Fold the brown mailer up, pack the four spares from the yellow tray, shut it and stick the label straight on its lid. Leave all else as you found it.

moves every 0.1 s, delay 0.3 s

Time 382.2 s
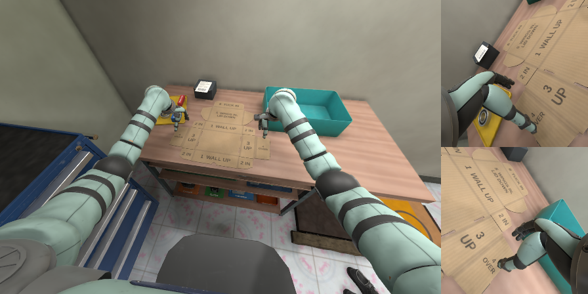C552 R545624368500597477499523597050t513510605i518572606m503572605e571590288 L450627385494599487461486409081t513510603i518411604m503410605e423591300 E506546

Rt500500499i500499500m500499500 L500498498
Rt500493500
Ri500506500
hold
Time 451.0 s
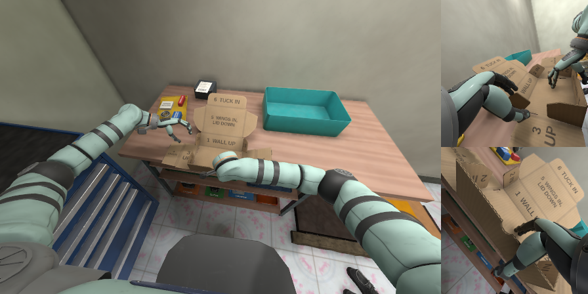C552 R500637327499600494502506600081t513493603i518588605m504590605e573591289 L461616357564569466433529432045t513489604i518432605m503432605e395586290 E506546

L515505502474483479500e514528482
L514503502476484481500e513525481
L513503502479486483500
L511503501483488486500
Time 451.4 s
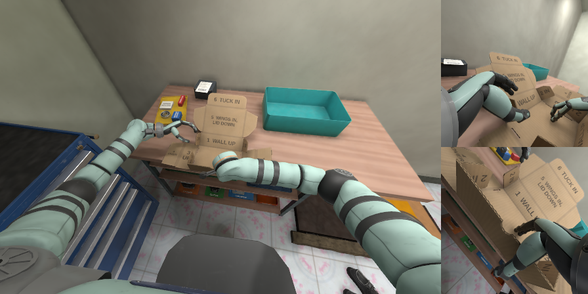C552 R500637327499600494502506600081t513493603i518588605m503590605e573591289 L468617358590529467462513408045t513489604i518432605m503432605e402600283 E506546

L508502501488492490500
hold
L502500501499499499500
Rm499508499
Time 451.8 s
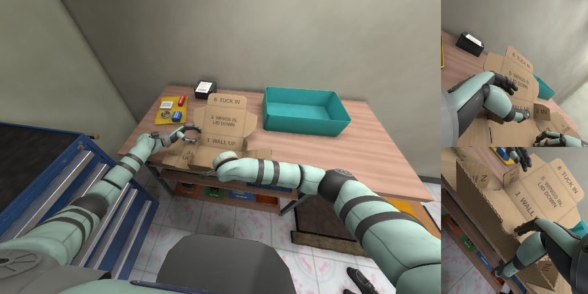C552 R500637327499600494502506600081t513493603i518588605m503590605e573591289 L472617359598503478479495402045t513489604i518432605m503432605e406607276 E506546

hold
hold
hold
hold
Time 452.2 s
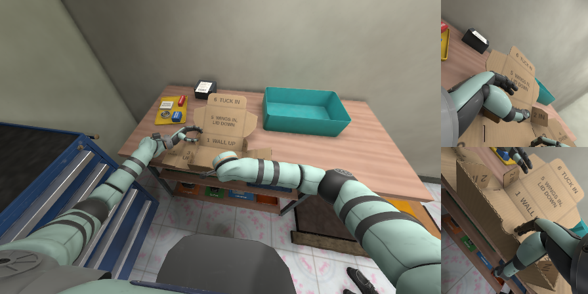C552 R499638327499600494502506600081t513493602i518588605m503590605e573591289 L473617359598500480480493402045t513489604i518432605m503432605e406608276 E506546

hold
Rm499508500
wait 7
Rm499508501
hold
hold
hold
Rm499508499 L502500502
hold
hold
hold
hold
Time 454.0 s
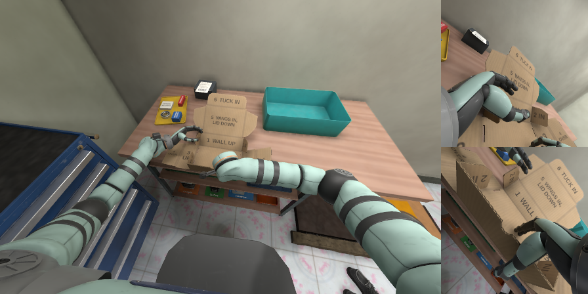C552 R499637327499600495502505600081t513493603i518588605m503590606e573591289 L473617359598500480480493402045t513489604i518432605m503432605e406608276 E506546

hold
hold
hold
Rm500508499
hold
hold
hold
Rt500501500m499508499
hold
hold
hold
hold
Rm499507500
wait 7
Rt501500500
Rm499507501
hold
hold
hold
hold
hold
hold
Rt499500500
hold
Rm499507499
hold
hold
hold
hold
hold
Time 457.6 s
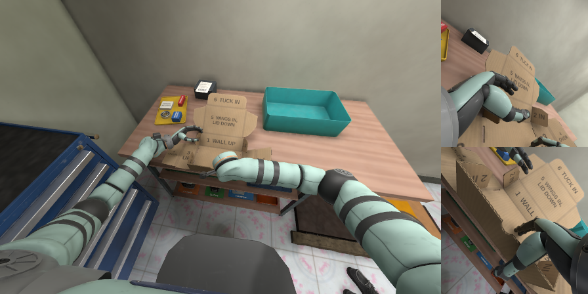C552 R500637327499600494502506600081t513494602i518588605m504590606e573591289 L473617359598500480480493402045t513489604i518432605m503432605e406608276 E506546

hold
hold
hold
hold
Rm500507501
hold
hold
hold
Rm499507500
hold
hold
hold
hold
Rm499508499
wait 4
L501508504497500501500
L501515506495500501500
Rm499507500 L501512500499500500500
L500505493505500500500
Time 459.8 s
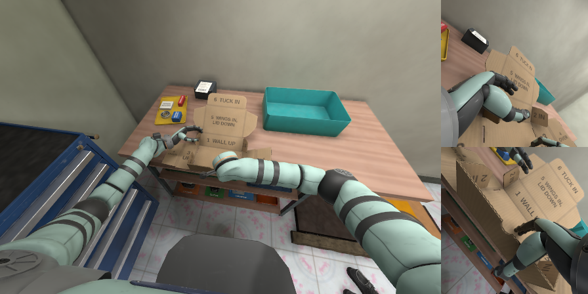C552 R500638327499600494502506600081t513494602i518588605m503590605e573591289 L473620360598500480480490402045t513489604i518432605m503432605e407607277 E506546

L498502486509500499500
L496501480509500498500
L495502476507500498500m499502500e501514474
L496503476504500499500e500512474
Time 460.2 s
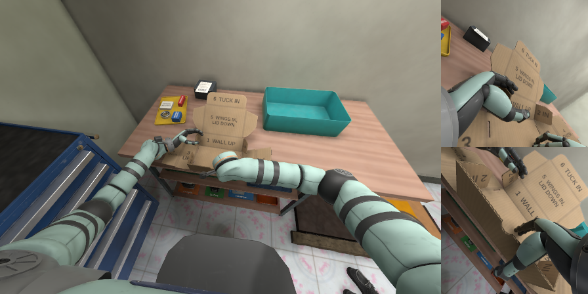C552 R499638327499600494502506600081t513494602i518588605m503590605e573591289 L473622356598500480480500402046t513489604i518432605m505430605e408610274 E506546

L497503481m498503500e497508480
L498503486500501499500
L499503492503501499500
L500503498505500499500
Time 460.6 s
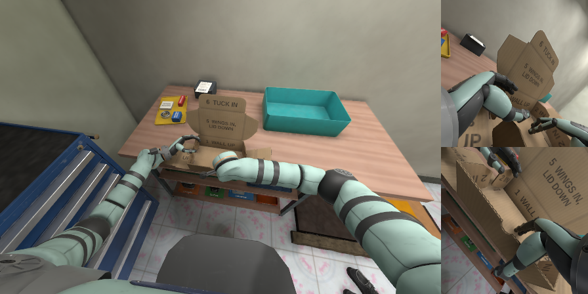C552 R499637327499600494502506600081t513494602i518588605m503590605e573591289 L471623347598500480480506402045t513489604i518432605m504432605e408615264 E506546

L501503500505500499500t499500500
L501503500505500499500
L505503500t496501500
Rm499506500 L508503500501500500500t494502500
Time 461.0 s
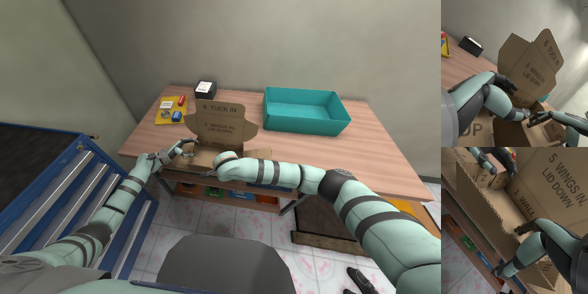C552 R499637327499600494502506600081t513494602i518588605m503590605e573591289 L470623345598500480480512403044t516489604i518432605m503432605e410616262 E506546

Rt500497501 L506502500501500500500t493502500
Rt499496501 Lt492502500
Lt491502499m500499500
Lt490502499m500499500
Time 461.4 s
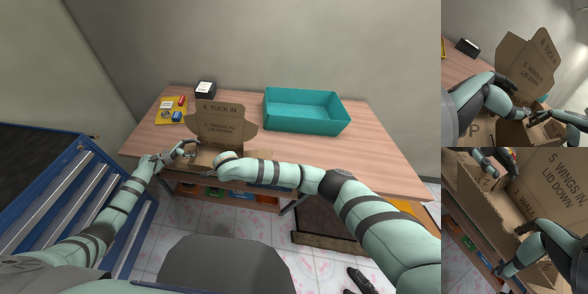C552 R499637327499600494502506600081t513493603i518588605m504590605e573591289 L472624345598501480480515403043t517488605i518432605m503433605e411617262 E506546

Lt490503499
Lt489504499
Lm500501500
Lt489504499
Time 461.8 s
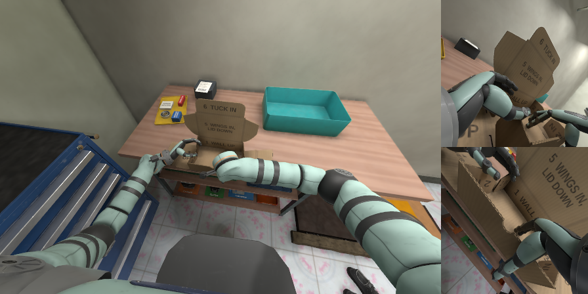C552 R499637327499600494502506600081t513489603i518588605m504590605e573591289 L472624345598501480480515403043t516487605i518432605m503432605e411617262 E506546

Lt489505499
R502505500t500504502i500495501m500497501 Lt488505499
R501497498t500510502i500490501m500490501 L501504500t488505499
R502485497t500511501i500489500m499487500e503492504 Lt488505499
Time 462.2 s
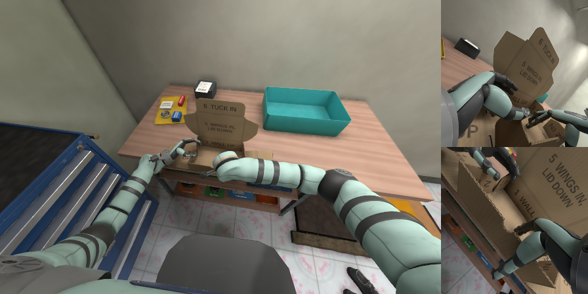C552 R499637327499600494502506600081t513489603i518588605m504591605e573591289 L472624345598501480480515403043t515488605i518432605m503432605e411617262 E506546

R506468496499501500500t500512500i500492499m499488500e507485507 L500504499t487505498
R510457494503500500500t500510500i500492499m500489500
R513457494504497500500t500510500i500496500m500489500 Lt487505498m499499500
R516465497504493499500t500505500i500495500m500495500
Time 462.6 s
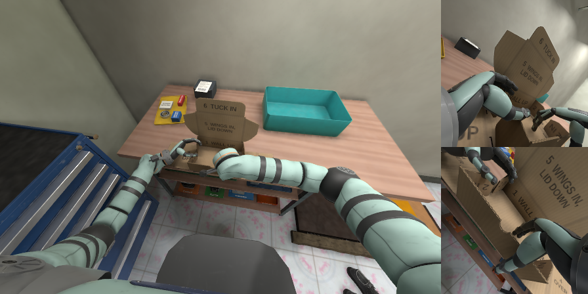C552 R501631325499600492502508600064t513501605i518576605m503579605e574588290 L472624344598501480480515403044t514489605i518432605m504433605e411617260 E506546

R520479499504487500500t500504500i500496500m500495500 L500504498t487507498
R525489500503481501500t501511499i500491500m500496500 Lt487508498
R530493501504476502500t500499500i500499500m500499500
R532494502505473503500t500499500i500501500m500499500 Lt486509498
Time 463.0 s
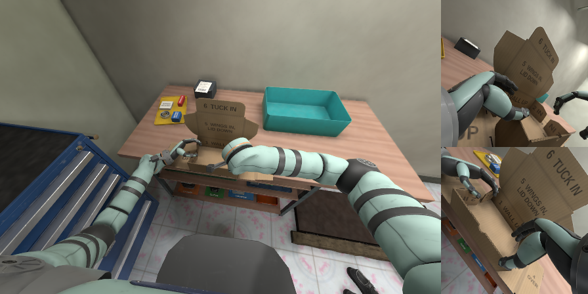C552 R509616324499600500487500599046t513510605i518569605m503569605e584582290 L472624344598501480480515403043t514487605i518432605m504432605e411617261 E506546

R533494501504472502500i500502500
R532495501504472502500 Lm498499500
R532495501505472503500 Lt486509497
R534497499506473505500
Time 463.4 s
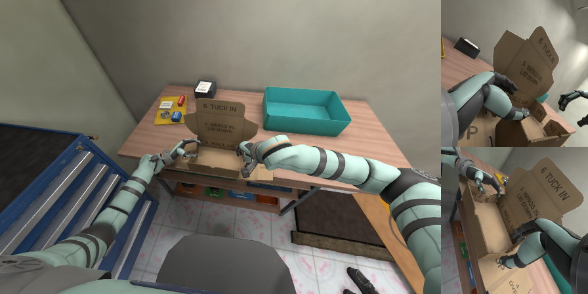C552 R523614325495600505448493585044t513511605i518568605m503567605e605577279 L472624344598501480480515403044t514488605i518432605m504432605e411617261 E506546

R537504493508475509500 Lt486509497
R538511488509479513500 Lt489509498
R537516487510484516500e520507454 Lt497496500i500506500m500503500
R535518487510488517500e509534449 Lt500484498i499512499m500506499
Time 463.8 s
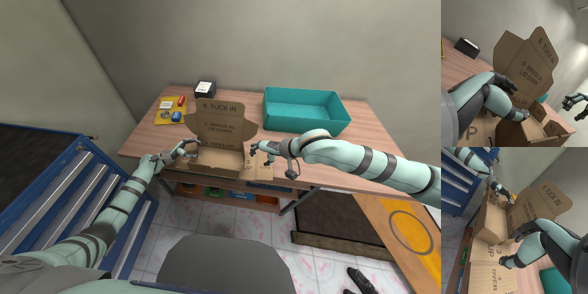C552 R537614324484598510423481561044t513511605i518568605m503567605e621568263 L472624344598501480480515403044t513489604i518432605m503432605e411617261 E506546

R534520485510489517500 Lt501473494i499519497m500510498
R533522484510489517500 Lt499481495i500511498m499506499
R524527488508492514500 Lt498496499i500500499m499500500
R512533494505495508500e478540486 Lt497510503i500492502m499497501
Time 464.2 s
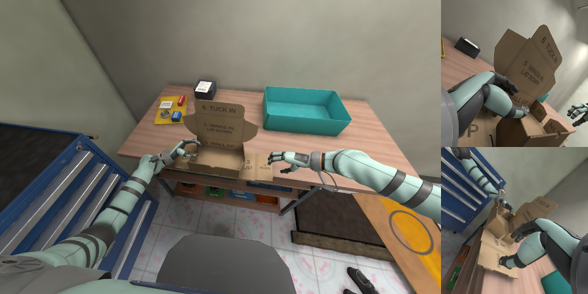C552 R553621318458589518421454540044t513511605i518567605m503567605e626578242 L472625344598501480480515403023t516476603i517443604m504437604e411617260 E506546

R502534498502497503500e478533496 Lt497514504i500490502m499496501
R495531500e483522502 Lt497514503i500492502m499496501
R489518502e489512506 Lt496512501i500495500
R485504504e494506508 Lt496510501i500496500m499497500
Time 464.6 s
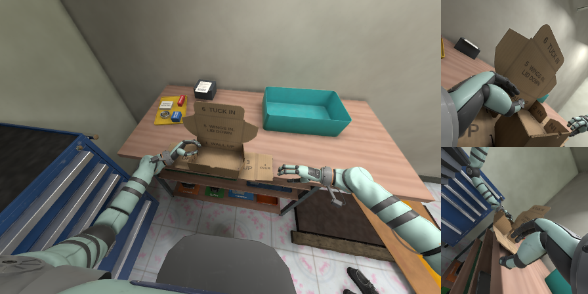C552 R559635315444580522426440529044t513511605i518567605m503567605e617596234 L472625344598501480480516403021t517472603i517441605m504437605e411617260 E506546

R485490504500498499500e501498509 Lt495510501
R486478504500497498500 Li500498500
R485469507499496497500m500501500 Lt494508500i500498500
R480465510499495496500 Lt493507500
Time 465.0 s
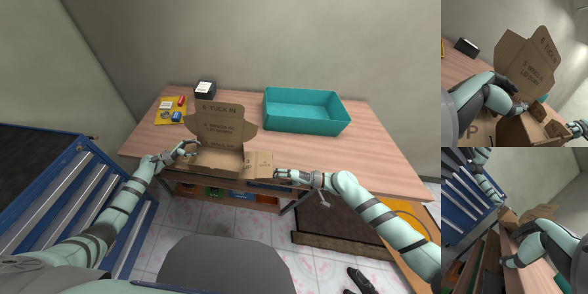C552 R554636317444580520424440527044t513511605i518567605m503567605e615598237 L472624344598501480480515403033t519480604i517435605m504433605e411617261 E506546

R475465514501496496500 Lm499500500
R471467518502497496500
R467472522502498496500 Lt493507500
R465477524503499496500
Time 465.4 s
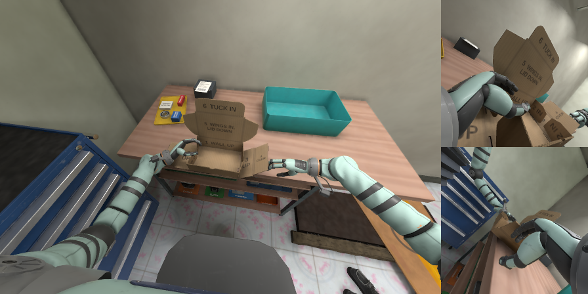C552 R546624321447583517420445523044t513511605i518567605m503567605e618591246 L472624344598501480480515403035t520481604i517433605m504432605e411617261 E506546

R470484522503499497500
R477490517502499498500e488494525
R487494510
R495497503501500500500
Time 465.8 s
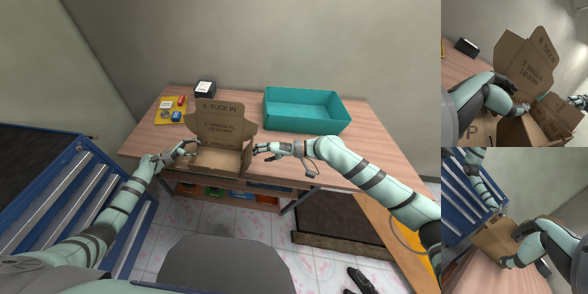C552 R531614332452586519416449518044t513511605i518567605m503567605e613588261 L472624344598501480480515403036t520481604i517433605m504432605e411617260 E506546

hold
hold
hold
hold
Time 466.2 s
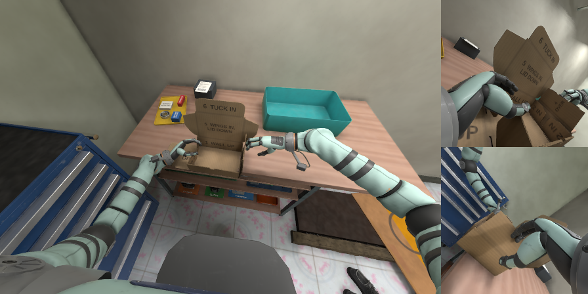C552 R529613334452586520416449518044t513511605i518567605m503567605e611587264 L472624344598501480480515403036t520481604i517433605m504432605e411617260 E506546

Rm501501499
R498499500
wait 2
R489501501503501499500 L498504498498500500500
R480503502505503498500m499501501 L498504498496500500500
R477506503504503498500m499501501
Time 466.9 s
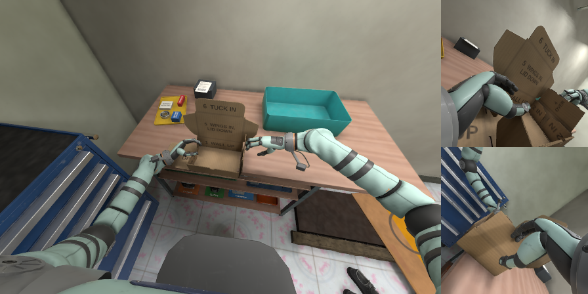C552 R529614334452586520416449518044t513511605i518567605m504568604e611587265 L472624344598501480480515403036t520481604i517433605m504432605e411617260 E506546

R477511503503501498500 L498504499
R481517503501500496500
R485520503499500493500i500501500m500499500
R488517503498500489500
